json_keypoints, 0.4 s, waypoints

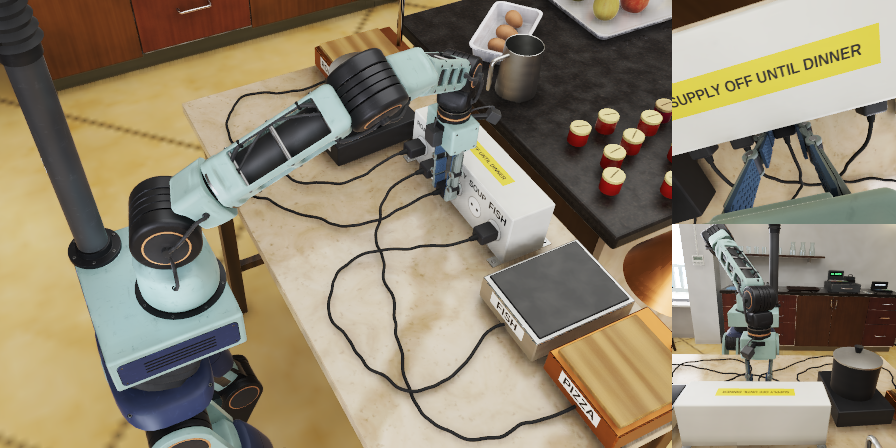R 610 97 76, 0 -2 -100, 0 -100 2, 35. Base. Camera -64 -791 1139, 29 61 -73, 90 -44 -1
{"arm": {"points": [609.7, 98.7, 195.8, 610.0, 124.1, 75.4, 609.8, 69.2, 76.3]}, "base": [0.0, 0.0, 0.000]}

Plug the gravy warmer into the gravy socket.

{"arm": {"points": [618.5, 98.5, 196.8, 623.7, 119.5, 76.6, 623.5, 74.0, 77.2]}, "base": [-0.2, 0.0, 0.000]}
